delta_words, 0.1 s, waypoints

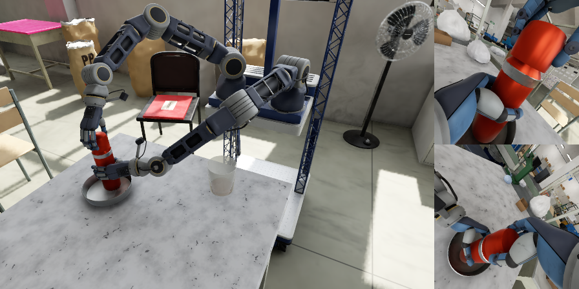R -391 487 717, 1 100 2, -16 2 -99, 50, tips 13 8 104, 17 69 105, 4 72 105, -10 67 102. L -405 588 727, -75 21 63, 65 0 76, 50, tips 12 -11 104, 17 -76 107, 3 -70 105, -11 -73 103. Camera 690, 0 57 82, 100 1 0

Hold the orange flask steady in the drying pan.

R down 2 cw 20 close 14t502540488i500476495m500486498r501494499 L right 0 tipaway 0 close 15t502463489i500513501m500516496r500505500
